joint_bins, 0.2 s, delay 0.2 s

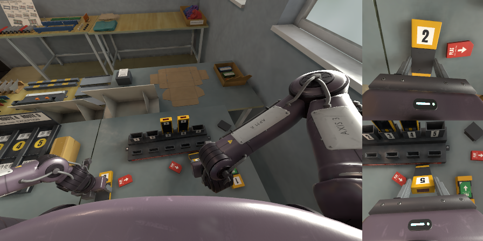R joints 90 22 -125 137 -71 -57 11, 321 -84 975, 52 11 -85, 22 -98 0, 58. L joints 84 94 -132 124 -51 -22 -56, 212 365 880, -7 -1 -100, 20 -98 0, 57. Torso joints 854. Base. Head 0 54. Camera 128 2 1555, 59 0 -81, 0 -100 0

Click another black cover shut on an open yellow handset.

128 128 128 128 128 128 127 112 123 127 132 127 130 129 127 110 128 128 128 128 128 128
